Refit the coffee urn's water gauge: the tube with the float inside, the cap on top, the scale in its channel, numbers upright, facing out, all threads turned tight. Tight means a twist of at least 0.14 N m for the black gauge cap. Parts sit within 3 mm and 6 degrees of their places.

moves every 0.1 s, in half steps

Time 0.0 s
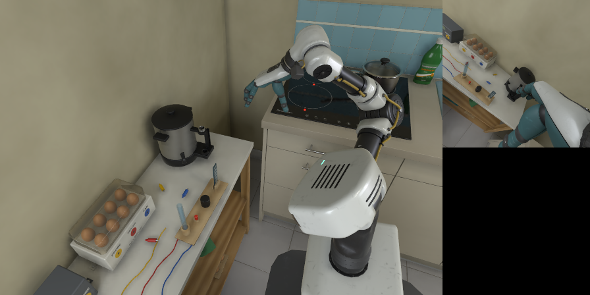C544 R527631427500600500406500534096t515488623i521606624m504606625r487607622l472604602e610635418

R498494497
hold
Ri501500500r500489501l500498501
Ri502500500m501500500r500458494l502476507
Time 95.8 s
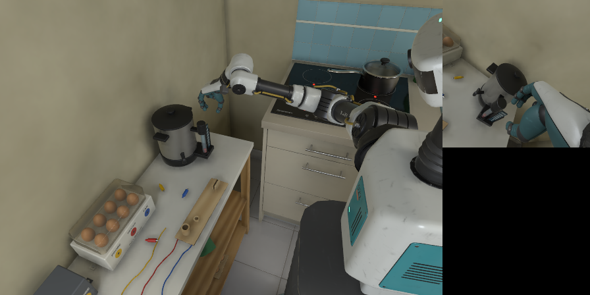C544 R482664472494600507408492539037t515521624i524572626m507573625r490540566l479539560e581641436

done
